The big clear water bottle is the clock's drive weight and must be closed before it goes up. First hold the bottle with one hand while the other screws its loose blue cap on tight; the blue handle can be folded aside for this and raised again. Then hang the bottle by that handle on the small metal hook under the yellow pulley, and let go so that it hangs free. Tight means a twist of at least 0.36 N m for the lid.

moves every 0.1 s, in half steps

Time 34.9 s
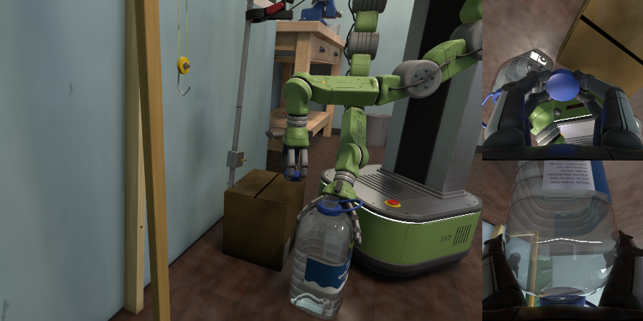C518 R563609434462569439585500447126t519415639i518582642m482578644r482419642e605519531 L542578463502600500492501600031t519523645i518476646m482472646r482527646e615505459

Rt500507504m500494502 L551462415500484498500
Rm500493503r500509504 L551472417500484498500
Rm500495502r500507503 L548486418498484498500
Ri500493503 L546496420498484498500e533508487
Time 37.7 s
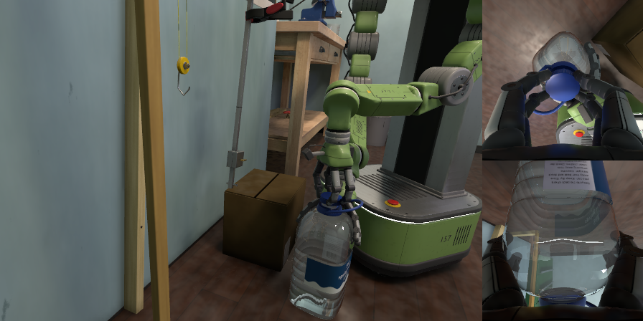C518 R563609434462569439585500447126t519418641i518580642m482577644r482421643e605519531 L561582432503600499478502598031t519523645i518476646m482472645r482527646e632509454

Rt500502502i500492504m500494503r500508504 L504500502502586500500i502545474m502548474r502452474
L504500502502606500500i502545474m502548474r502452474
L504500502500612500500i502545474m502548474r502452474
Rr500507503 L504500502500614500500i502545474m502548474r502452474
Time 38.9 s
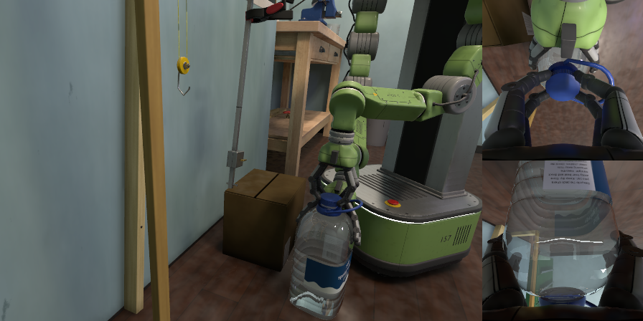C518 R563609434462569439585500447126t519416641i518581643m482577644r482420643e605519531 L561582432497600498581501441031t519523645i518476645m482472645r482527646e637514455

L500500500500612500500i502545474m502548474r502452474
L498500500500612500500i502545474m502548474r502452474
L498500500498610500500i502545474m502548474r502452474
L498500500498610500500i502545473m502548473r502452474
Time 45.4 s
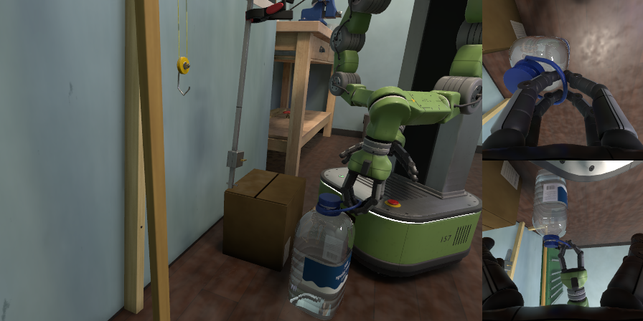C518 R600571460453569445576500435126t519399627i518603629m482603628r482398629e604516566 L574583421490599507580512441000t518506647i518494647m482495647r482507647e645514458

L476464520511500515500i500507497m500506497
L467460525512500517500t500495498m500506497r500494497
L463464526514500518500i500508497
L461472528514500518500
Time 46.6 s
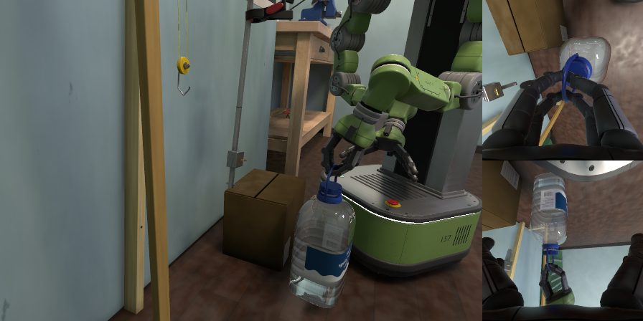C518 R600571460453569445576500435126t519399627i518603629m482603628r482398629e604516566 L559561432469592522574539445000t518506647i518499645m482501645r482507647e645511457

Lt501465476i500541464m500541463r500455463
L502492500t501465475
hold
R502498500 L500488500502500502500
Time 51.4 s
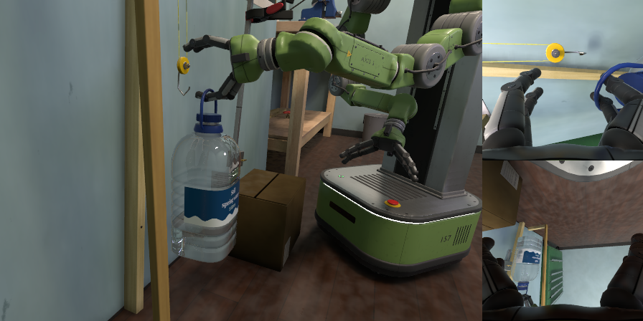C518 R601571460453569445576500435126t519399627i518603629m482603628r482398629e604516566 L475504422411520541518598492093t519563640i518454653m482454653r482556643e599497433

Lt501483507i500479497m500479497
Lt500485507i500479495m500479495
hold
L501490506500500504500
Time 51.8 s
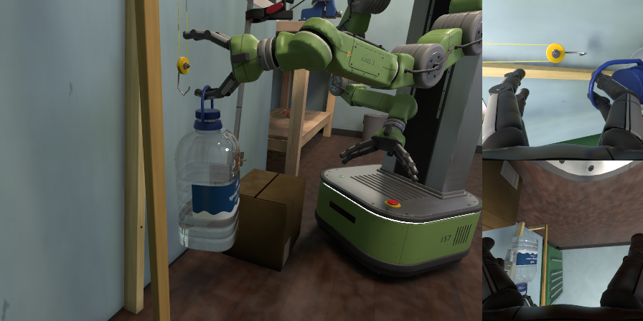C518 R601571460453569445576500435126t519399627i518603629m482603628r482398629e604516566 L475504423411519541518598493106t518553648i518432648m482432648r482551644e599497433

L500488516503500512500
L499486526506500519500
L499486528508500519500
L498484524507500515500
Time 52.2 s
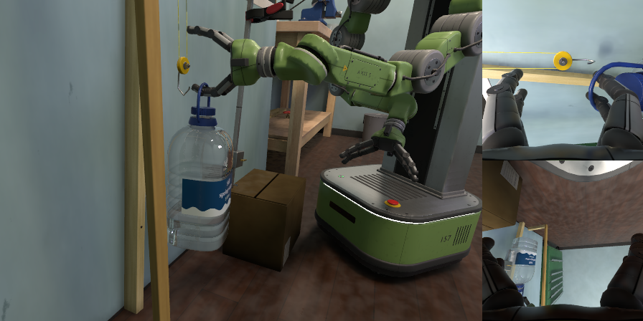C518 R601571460453569445576500435126t519399627i518603629m482603628r482398629e604516566 L475502427409506542505600498109t518555648i518430648m482430648r482548644e601500435

L490486517503500508500
L484488519503500508500
L481490528507500513500
L480488534508500519500
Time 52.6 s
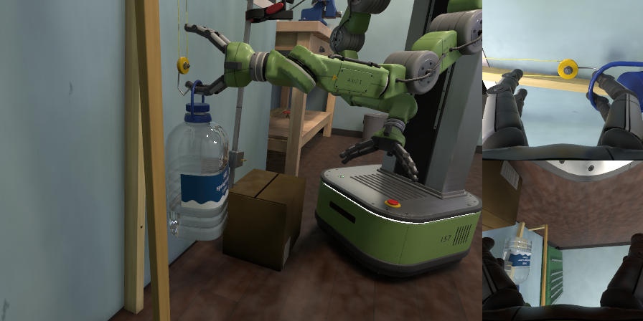C518 R601571460453569445576500435126t519399627i518603629m482603628r482398629e604516566 L471501432409496542496600502108t518554648i518430648m482430648r482549644e599501437

L480486536508500521500
L481488530506498517500
L482490520
L483492512
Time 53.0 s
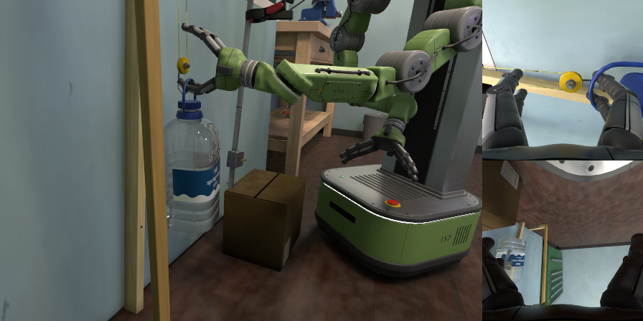C518 R600571460453569445576500435126t519399627i518603629m482603628r482398629e604516566 L466500438410486541487599506109t518554648i518430648m482430648r482549644e595501439

L483490510
L483492510
L483492510
L485490511i500481490m500480490
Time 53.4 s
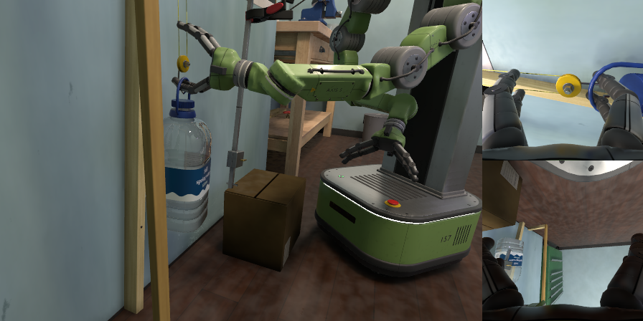C518 R601571460453569445576500435126t519399627i518603629m482603628r482398629e604516566 L463500439410485541486599506114t518555648i518425645m482425646r482549644e592498439

Li500481490m500481490r500491500
Li500481489m500481489r500491499
Li500483488m500482487
Li500486489m500486489
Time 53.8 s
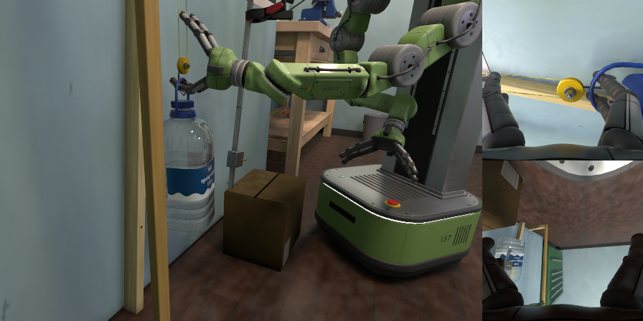C518 R600571460453569445576500435126t519399627i518603629m482603628r482398629e604516566 L462500440410486541487599506126t518555648i518401632m482401632r482549643e591497439

L502490500i500491493
hold
L502490500
hold
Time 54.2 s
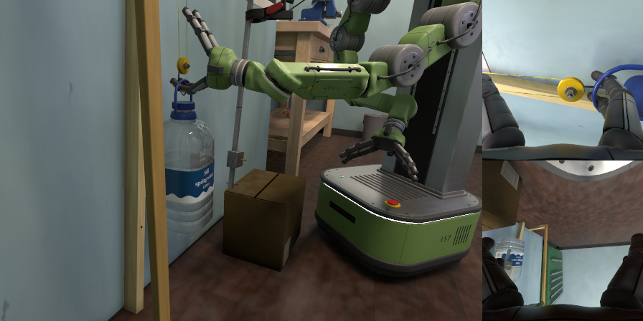C518 R601571460453569445576500435126t519399627i518603629m482603628r482398629e604516566 L462500440410486541487599506126t518552648i518395627m482395627r482551643e591497439

L502488500
hold
hold
L502496502
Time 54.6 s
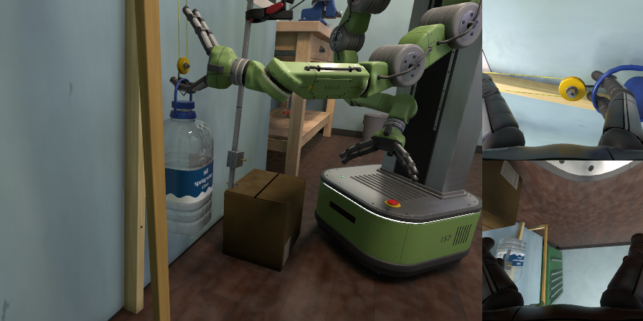C518 R601571460453569445576500435126t519399627i518603629m482603628r482398629e604516566 L462499439410486541487599506126t518553648i518395627m482395627r482550643e591497439

L502502502
L502506502
L502508502
L500510502
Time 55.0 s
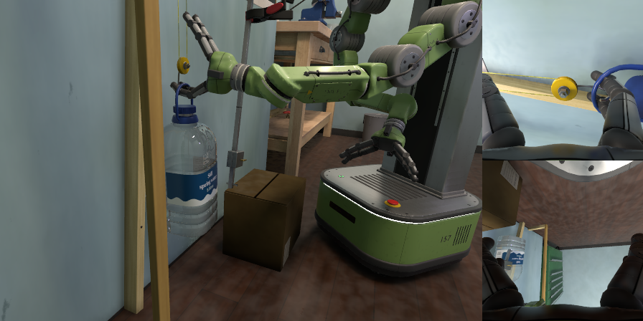C518 R601571460453569445576500435126t519399627i518603629m482603628r482398629e604516566 L462503440410486541487599506126t518552648i518395627m482395627r482550643e591498439

L500512500
L502512500
L502516500
L502514500
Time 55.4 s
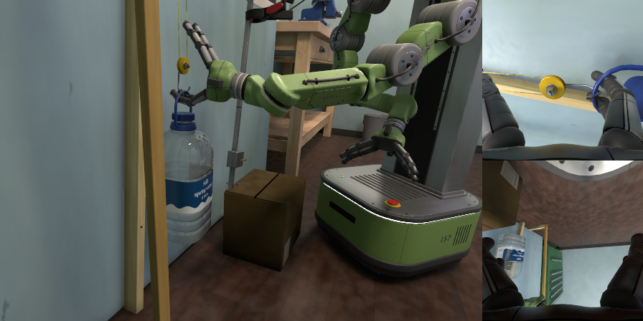C518 R600571460453569445576500435126t519399627i518603629m482603628r482398629e604516566 L462507440410485541487599506126t518552648i518395627m482395627r482549643e589497438

L504516500
L506520501
L506526501i500502501m500501501
L506526501r499497499
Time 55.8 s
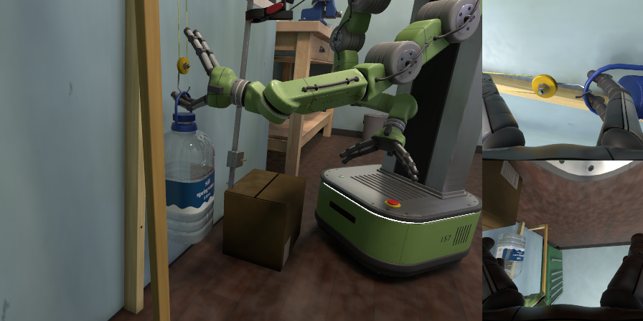C518 R601571460453569445576500435126t519399627i518603629m482603628r482398629e604515566 L462511439410485541486599506126t519546649i518396628m482396627r482541643e588496438

L504526500t500498500r500497499
hold
L502504500
hold
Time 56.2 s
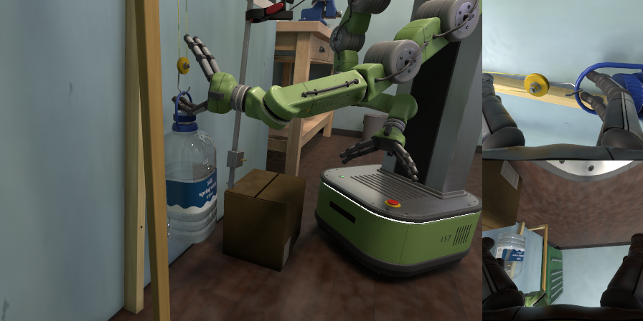C518 R601571460453569445576500435126t519399627i518603629m482603628r482398629e604516566 L462514439410486541487599506126t519544649i518397628m482396628r482539642e587496437

Li500499500
hold
hold
L500500502
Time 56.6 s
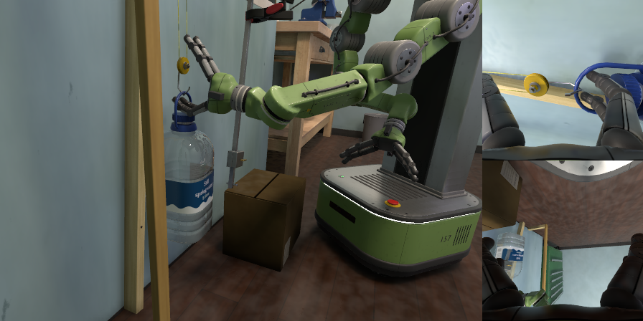C518 R601571460453569445576500435126t519399627i518603629m482603628r482398629e604516566 L462514439410486541487599506126t519544649i518396628m482396628r482539642e587496437

L500502502
hold
L502498502
hold
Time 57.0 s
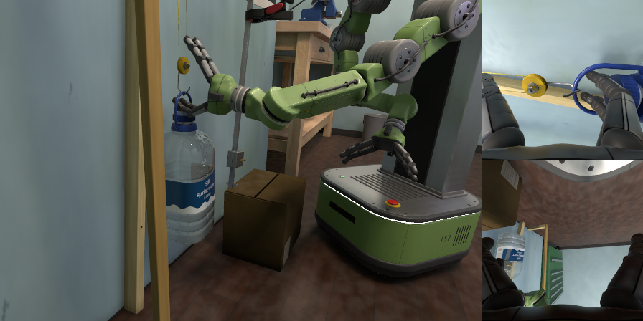C518 R601571460453569445576500435126t519399627i518603629m482603628r482398629e604516566 L462514440410486541487599506126t519544649i518396628m482396628r482539642e587495437

hold
hold
hold
hold
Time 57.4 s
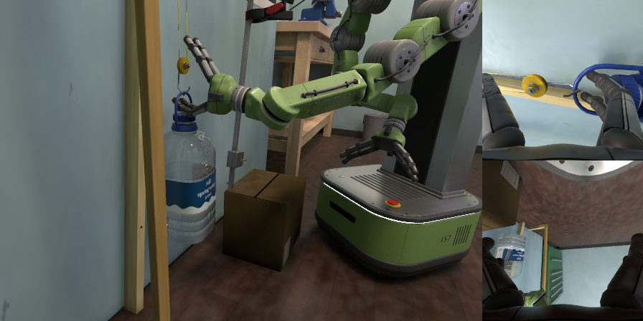C518 R601571460453569445576500435126t519399627i518603629m482603628r482398629e604516566 L462514440410486541487599506126t519544649i518396628m482396628r482539642e587495437

L502498500
L508498497
L515498495
L519498492
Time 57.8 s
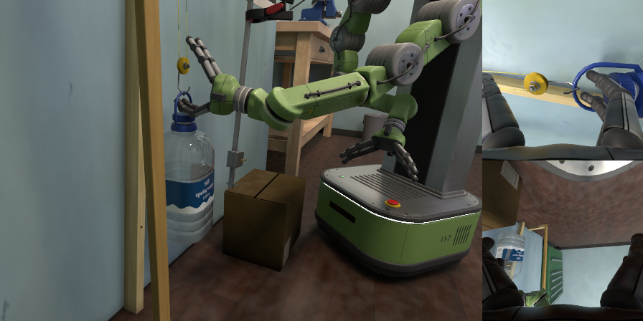C518 R601571460453569445576500435126t519399627i518603629m482603628r482398629e604516566 L464514439410486541487599506126t519544649i518396628m482396628r482539642e589497438

L523496490
L525498490
L527498489
L532498483
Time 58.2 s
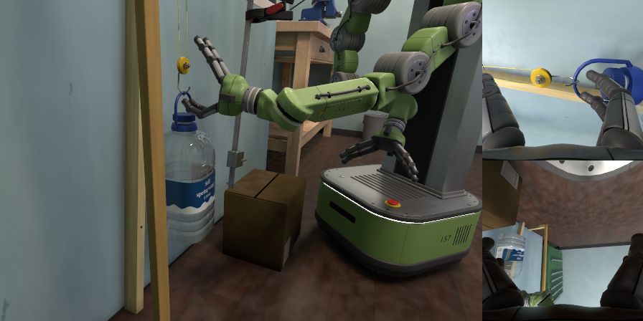C518 R601571460453569445576500435126t519399627i518603629m482603628r482398629e604516566 L469514436410486541487599505126t519544649i518396628m482396628r482539642e594501438

L539496476
L547496469
L554496461
L559496458
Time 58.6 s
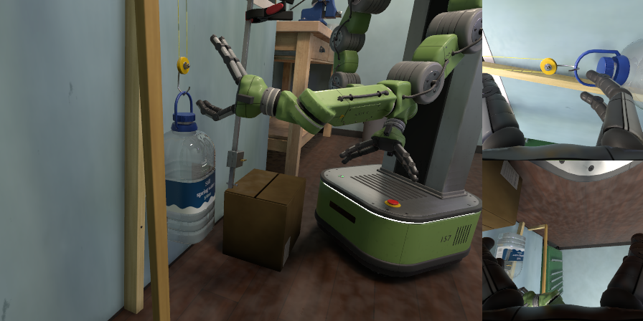C518 R601571460453569445576500435126t519399627i518603629m482603628r482398629e604516566 L480514429410486541488599505126t519544649i518396628m482396628r482539642e603506437

L557496457
L548496465
L537496474
L521496486
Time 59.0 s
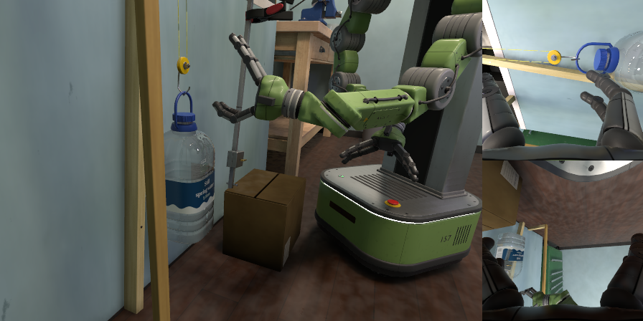C518 R601571460453569445576500435126t519399627i518603629m482603628r482398629e604516566 L489513422410486541487599505126t519544649i518396628m482396628r482539642e610510436

hold
hold
hold
hold
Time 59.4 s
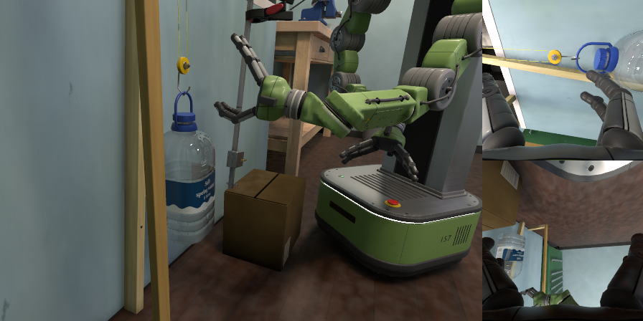C518 R601571460453569445576500435126t519399627i518603629m482603628r482398629e604516566 L490513422410486541487599506126t519544649i518396628m482396628r482539642e611510436

hold
hold
hold
hold
hold
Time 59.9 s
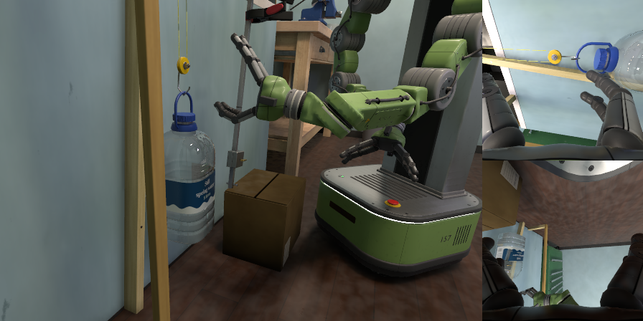C518 R601571460453569445576500435126t519399627i518603629m482603628r482398629e604516566 L490513422410486541487599506126t519544649i518396628m482396628r482539642e611510436

hold
hold
hold
hold
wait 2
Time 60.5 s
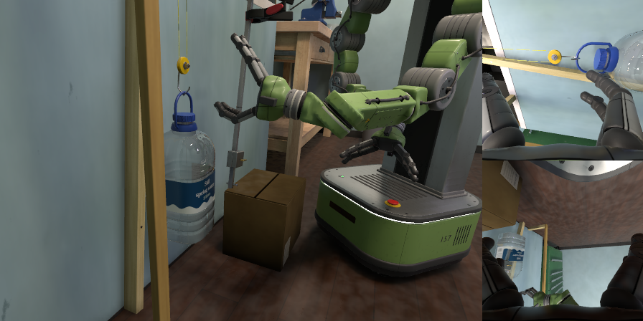C518 R601571460453569445576500435126t519399627i518603629m482603628r482398629e604516566 L490513422410486541487599506126t519544649i518396628m482396628r482539642e611510436

hold
hold
hold
hold
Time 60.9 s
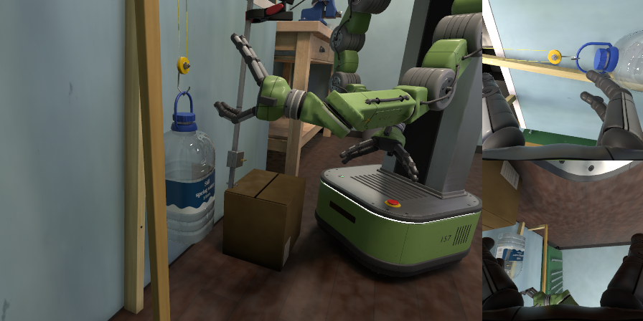C518 R601571460453569445576500435126t519399627i518603629m482603628r482398629e604516566 L490513422410486541487599506126t519544649i518396628m482396628r482539642e611510436

done
